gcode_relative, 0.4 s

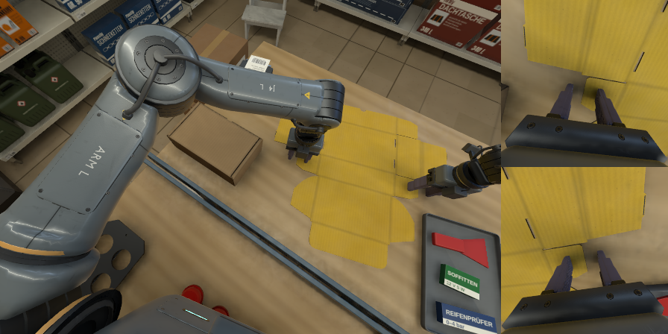R 544 -428 874, 0 7 -100, 5 -100 -7, 48. L 521 -40 874, 0 -6 -100, 8 -100 6, 43. Base. Camera 213 19 1467, 34 12 -93, 34 -94 0

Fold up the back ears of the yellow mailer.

T1 G91 G1 X0.0 Y0.2 Z-0.6 A-0.2 B0.0 C0.0 S39.6
T2 G91 G1 X-0.5 Y0.1 Z-0.6 A0.0 B0.0 C0.0 S40.0
